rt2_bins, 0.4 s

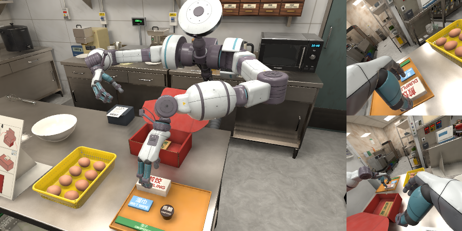R 634 -287 1025, -4 81 -59, 100 2 -3, 72, tips 22 12 153, 30 105 154, 5 104 155. L 928 76 881, -1 -1 -100, -100 -9 1, 73, tips 21 -11 153, 30 -105 155, 6 -105 154. Base. Camera 1443 409 1464, -79 -37 -49, -41 91 -2

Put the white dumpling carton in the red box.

0 128 128 128 128 128 128 101 128 128 128 128 128 128 128 128 128 128 127 104 128 128 128 97 128 128 128 128 128 128 128 128 128 128 128 128
